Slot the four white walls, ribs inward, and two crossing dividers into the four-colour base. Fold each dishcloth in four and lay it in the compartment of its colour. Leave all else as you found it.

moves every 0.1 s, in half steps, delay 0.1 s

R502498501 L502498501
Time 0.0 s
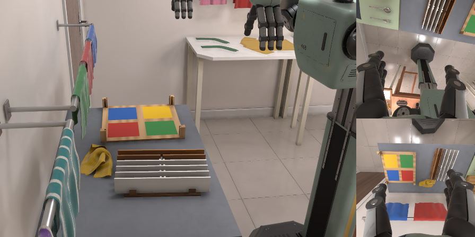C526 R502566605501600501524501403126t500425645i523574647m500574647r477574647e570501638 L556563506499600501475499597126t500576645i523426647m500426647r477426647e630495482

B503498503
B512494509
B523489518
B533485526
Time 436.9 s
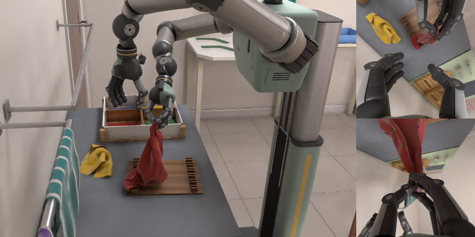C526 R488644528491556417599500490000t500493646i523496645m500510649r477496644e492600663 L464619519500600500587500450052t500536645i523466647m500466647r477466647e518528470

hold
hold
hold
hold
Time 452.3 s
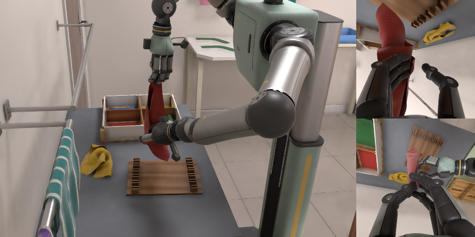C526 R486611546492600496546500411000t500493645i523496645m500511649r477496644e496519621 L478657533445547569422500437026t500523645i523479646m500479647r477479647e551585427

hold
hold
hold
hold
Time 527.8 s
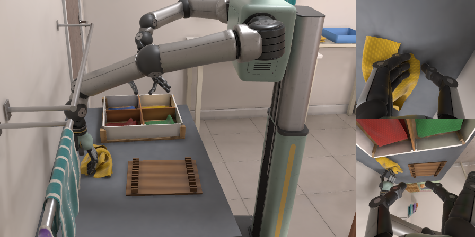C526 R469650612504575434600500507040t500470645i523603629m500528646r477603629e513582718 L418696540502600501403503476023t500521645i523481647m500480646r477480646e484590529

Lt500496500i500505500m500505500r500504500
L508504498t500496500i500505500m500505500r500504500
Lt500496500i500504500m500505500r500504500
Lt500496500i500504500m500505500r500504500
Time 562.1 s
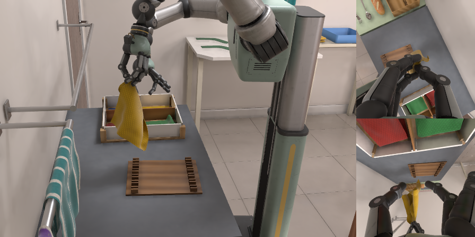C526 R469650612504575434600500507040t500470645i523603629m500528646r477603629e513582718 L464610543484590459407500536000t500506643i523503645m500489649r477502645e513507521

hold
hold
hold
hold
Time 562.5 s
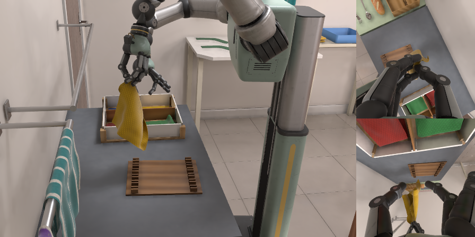C526 R469650612504575434600500507040t500470645i523603629m500528646r477603629e513582718 L464610543484590459407500536000t500506643i523503645m500489649r477502645e513507521

hold
hold
hold
hold
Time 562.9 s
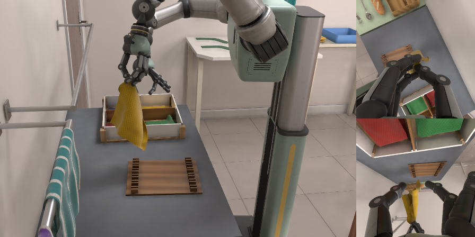C526 R469650612504575434600500507040t500470645i523603629m500528646r477603629e513582718 L464610543484590459407500536000t500506643i523503645m500489649r477502645e513507521

hold
hold
hold
hold
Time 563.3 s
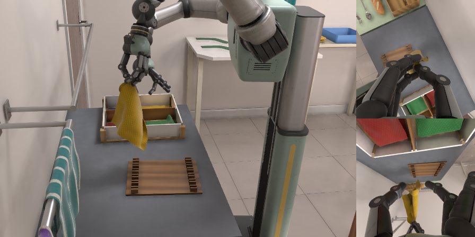C526 R469650612504575434600500507040t500470645i523603629m500528646r477603629e513582718 L464610543484590459407500536000t500506643i523503645m500489649r477502645e513507521

hold
hold
hold
hold
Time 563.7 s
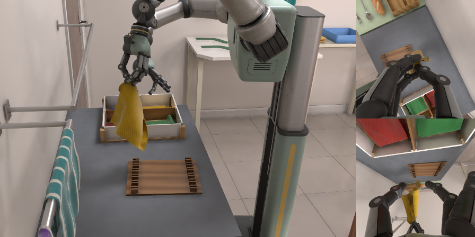C526 R469650612504575434600500507040t500470645i523603629m500528646r477603629e513582718 L464610543484590459407500536000t500506643i523503645m500489649r477502645e513507521

hold
hold
hold
hold
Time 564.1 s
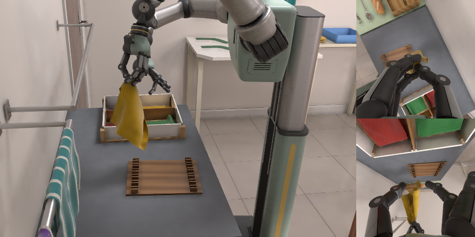C526 R469650612504575434600500507040t500470645i523603629m500528646r477603629e513582718 L464610543484590459407500536000t500506643i523503645m500489649r477502645e513507521

hold
hold
hold
hold
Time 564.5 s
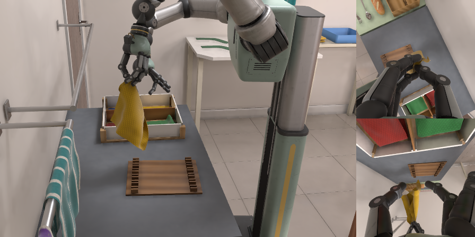C526 R469650612504575434600500507040t500470645i523603629m500528646r477603629e513582718 L464610543484590459407500536000t500506643i523503645m500489649r477502645e513507521

hold
hold
B500503502
B498514511
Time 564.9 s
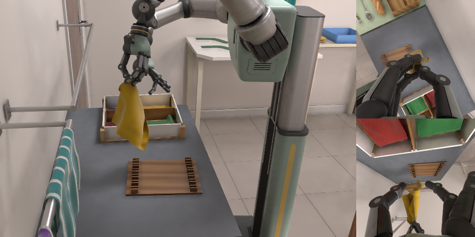C526 R469650612504575434600500507040t500470645i523603629m500528646r477603629e513582718 L464610543484590459407500536000t500506643i523503645m500489649r477502645e513507521

R503498495500500500500 B496529523
B494542532
B493547536
B493543533
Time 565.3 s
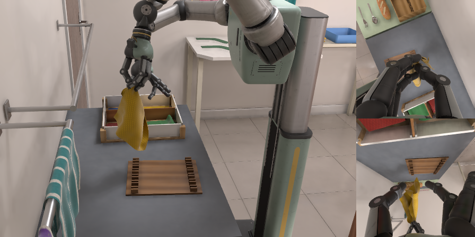C526 R469650595509574433599500513040t500470645i523603629m500528646r477603629e506582702 L468610526487589457405500530000t500506643i523503645m500489649r477502645e519507505

B496531524
B498514512
hold
hold
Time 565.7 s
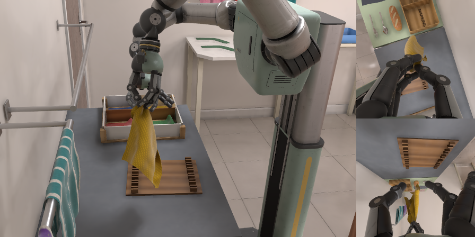C526 R473649569513575435598500521040t500470645i523603629m500528646r477603629e502582682 L477611499489590458403499523000t500506643i523503645m500489649r477502645e528507487

hold
hold
hold
hold
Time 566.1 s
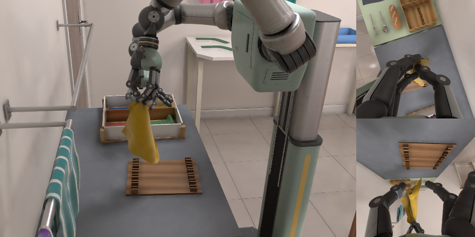C526 R472650574514574434598500520040t500470645i523603629m500528646r477603629e501582683 L476610505490590457403500523000t500506643i523503645m500489649r477502645e528507488

hold
hold
hold
hold
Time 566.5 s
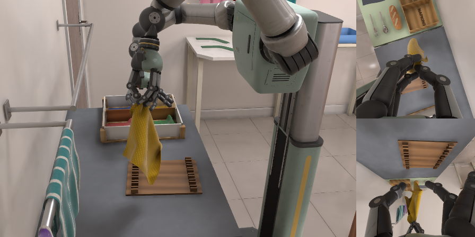C526 R472650572513575435598500520040t500470645i523603629m500528646r477603629e501582683 L476610502490590457403500523000t500506643i523503645m500489649r477502645e528507488

R503498495t500497500m500503500 L503500495500502500500
L505500497
R503498495 L504498499500504500500
R503498495498502500500 L502498501500506500500
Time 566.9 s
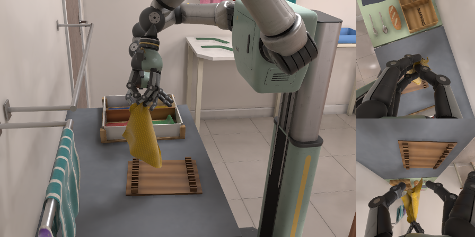C526 R472650572513574435598500520044t500469645i523603629m500530646r477603629e501582683 L476610503489590457403500524000t500506643i523503645m500489649r477502645e528507488

R503498495 L504498501500508500500
R503498495498502500500 L505498503500508502500
R504498491496502501500 L505500503500510502500
R504498491496502501500 L506500501500512500500
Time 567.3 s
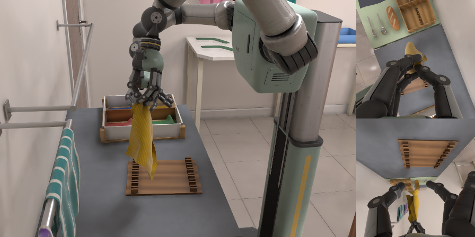C526 R472650571513574434598500519046t500468645i523603629m500531646r477603629e502582683 L477610503487590457404500529000t500506643i523503645m500489649r477502645e529506487

R504498491496504499500 L505500503502512500500
R504498491 L505500503502514500500
R505498488496504501500 L505500503500516500500
R505498486496504501500 L505500505500516500500
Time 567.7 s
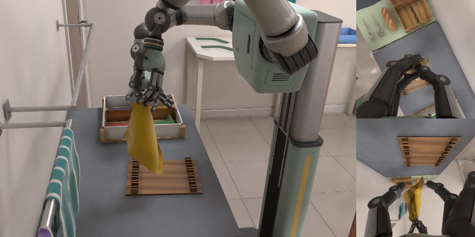C526 R473650570511572431599501517046t500468645i523603629m500531646r477603629e502583683 L477611505483590460408500538000t500506643i523503645m500489649r477502645e530506486

R504498489496504499500 L507500504500518500500
R504498489496504499500 L507500504500518500500
R505498488496504501500 L505500505500518500500
R505498488494504501500 L505500505500518500500
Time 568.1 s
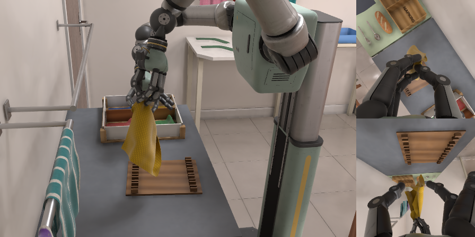C526 R473649567510570429599501514046t500468645i523603629m500531646r477603629e503585683 L478611506478590461413500549000t500506643i523503645m500489649r477502645e532505484

R505498488494504499500 L505500505502516500500
R504498489496504499500 L507500504502518500500
R504498489496504501500 L507500504500518500500
R505498488496504501500 L505500505500518500500
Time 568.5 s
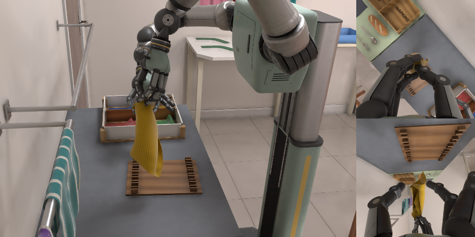C526 R473649565507567426599501511046t500468645i523603629m500531646r477603629e503586684 L478611507473590466421500562000t500506643i523503645m500489649r477502645e533505482

R505498488496504499500 L505500505500518500500e495512479
R504498489494504499500 L505500505500518502500
R503498487494504501500 L507502503500516500500
R504498489496504501500 L505500503500516500500
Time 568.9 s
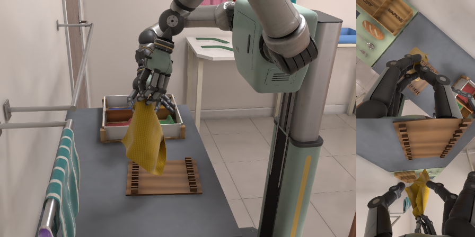C526 R474649562505564423600501508046t500468645i523603629m500531646r477603629e504588684 L479612509468590469430500572000t500506643i523503645m500489649r477502645e534506478

R505498488496504499500 L505500505500518500500
R505498488496504499500 L507500504500518500500
R504498489496504501500 L505500505502518500500
R504498489496504501500 L505500505502518500500
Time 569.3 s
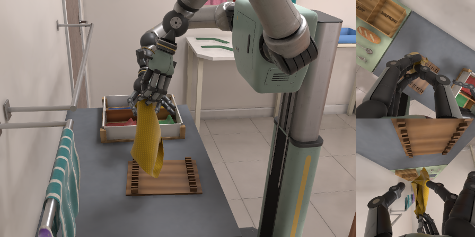C526 R474649560503562421600501505046t500468645i523603629m500531646r477603629e504589684 L479612510465590473439500579000t500506643i523503645m500489649r477502645e535506476

R505498488494504499500 L505500505500518500500
R505498488494504499500 L505500505500516500500
R504500489496504501500 L507500504500516500500
R504498489496504501500 L505500505500518500500
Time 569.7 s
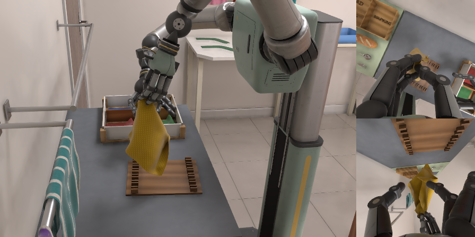C526 R475649558501558419600501501046t500468645i523603629m500531646r477603629e505591684 L480612511462590479452500588000t500506643i523503645m500489649r477502645e536507472

R505498488496504501500 L505500505500518500500
R505498488496504501500 L505500503500518500500
R505498488496504499500 L505500505502518500500
R504498489494504499500 L505500505502518500500e497518472
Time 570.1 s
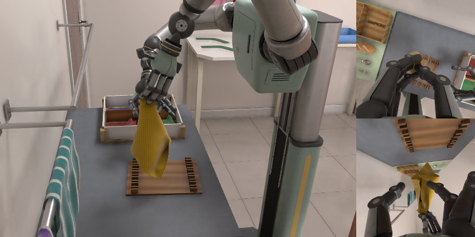C526 R475649555498556417600502499046t500468645i523603629m500531646r477603629e505593684 L480612513460590483463501593000t500506643i523503645m500489649r477502645e538508469

R504498489494504499500 L505502505500518500500e493524471
R504500489496504501500 L505502505500518502500
R504498489496504501500 L505500505500518502500
R505498488496504499500 L505498505500516500500
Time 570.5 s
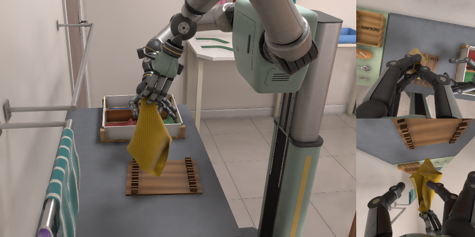C526 R476649553496553415600501496046t500468645i523603629m500531646r477603629e505595683 L481613514458590489476500597000t500506643i523503645m500489649r477502645e538511463

R506498490496504499500 L505500505500516500500
R504498491496504501500 L505500505500516500500
R504500491496504501500 L505500503500514500500
R504500493 L503500503500512500500
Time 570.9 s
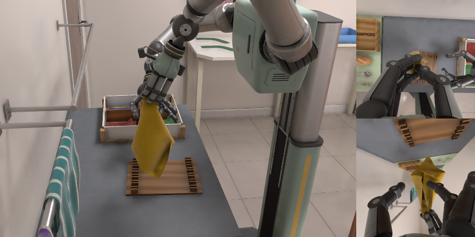C526 R476649551493550414600500493046t500468645i523603629m500531646r477603629e506596683 L481613515456590495488500599000t500506643i523503645m500489649r477502645e539513460

R503498495498502500500 L503500503502510500500
R503498495496502501500 L505498503502508500500
R503498493 L504498501500508500500
R503498495498502500500 L504498501500508500500
